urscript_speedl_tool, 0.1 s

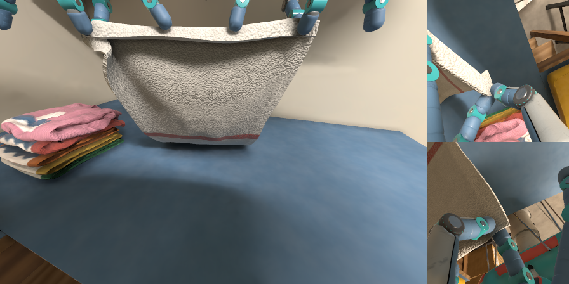R 100 -32 201, 0 98 -20, 3 -20 -98, 0, tips 0 -13 121, 76 0 121, 0 0 123, -76 0 122. L -136 -29 191, 1 98 -21, 3 -21 -98, 0, tips 0 -2 121, 84 0 118, 0 -14 121, -84 0 118. Base. Head 6 31. Camera 252, 0 52 85, 100 0 0

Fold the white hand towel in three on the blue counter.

speedl(in_tool([-0.003, 0.048, -0.013, -0.11, -0.01, 0.00]), a=5) # right
rq_move(255) # right
set_thumb([0.000, 0.000, 0.000]) # right
set_index([0.000, 0.000, 0.000]) # right
set_middle([0.000, 0.000, 0.000]) # right
set_ring([0.000, 0.000, 0.000]) # right
speedl(in_tool([0.000, 0.061, -0.014, -0.11, 0.00, 0.01]), a=5) # left
rq_move(255) # left
set_thumb([0.000, 0.000, 0.000]) # left
set_index([0.000, 0.000, 0.000]) # left
set_middle([0.000, 0.000, 0.000]) # left
set_ring([0.000, 0.000, 0.000]) # left
set_base([0.000, 0.000, 0.00])
set_head([0.00, 0.00])
